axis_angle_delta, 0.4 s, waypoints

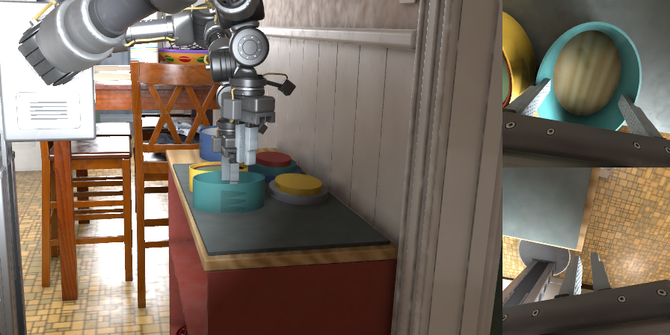R 409 -321 206, 0 0 -100, 40 -92 0, 15. L 451 0 73, 0 0 -100, -4 -100 0, 106. Base. Camera 134 -1386 451, 25 94 -23, 97 -25 2

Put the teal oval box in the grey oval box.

right position: 0.0 0.0 0.0; rotation: 0.76 0.56 -0.33 0.4
left position: 0.0 0.0 1.2; rotation: -0.09 -0.84 -0.53 0.8; gripper: 11.0
base: 0.0 0.0 0.0
